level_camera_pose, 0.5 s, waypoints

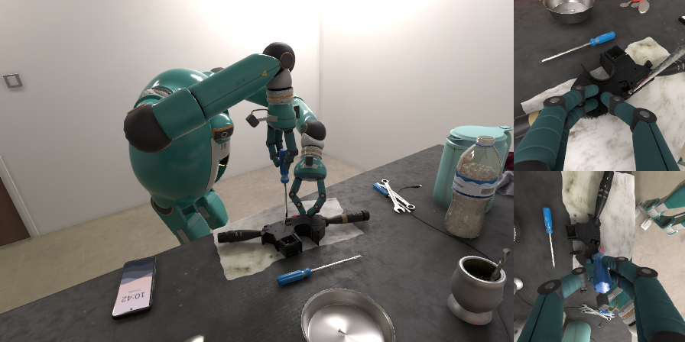R 42 287 655, 1 100 0, -42 0 91, 9, tips 0 -14 145, 12 11 145, -12 15 146. L 99 435 658, -20 70 -69, -96 -1 27, 3, tips 0 10 146, 12 -9 146, -12 -9 147. Camera 493, -3 42 90, 100 8 0
R511572414501600500458500591009t500500500i500500500m500500500 L525609415480570431404499527003t500500500i500500500m500500500

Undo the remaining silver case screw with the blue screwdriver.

R511573414500600500402500522000t500523489i500486494m500477489 L525610414480570431404499527006t500500499m500493503
